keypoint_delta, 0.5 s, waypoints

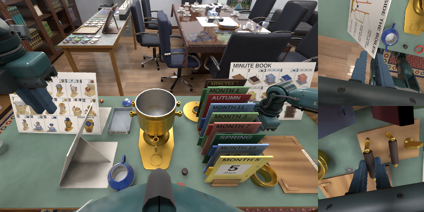R 394 505 361, 0 100 0, 1 0 100, 15. L -257 232 228, 0 100 1, 100 0 0, 16. Base. Head 0 45. Camera 612, 0 70 71, 100 0 0

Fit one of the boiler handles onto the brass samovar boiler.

R527374457511501518489501483 L500500500 B500500500
